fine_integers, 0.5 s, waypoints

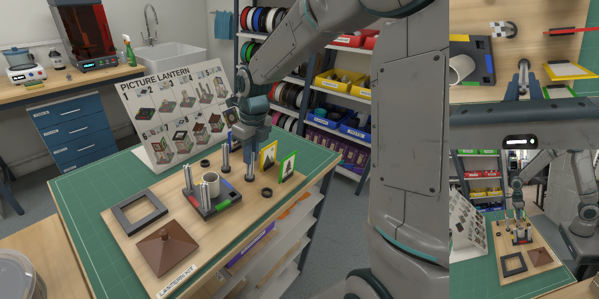R 503 -50 90, 0 0 -100, 31 -95 0, 15. Camera 49 236 492, 75 -34 -57, -43 -90 -2
50346,-4999,9001,31032,4876,13,1547

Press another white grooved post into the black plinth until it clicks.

49393,-3436,13316,31093,4491,21,48
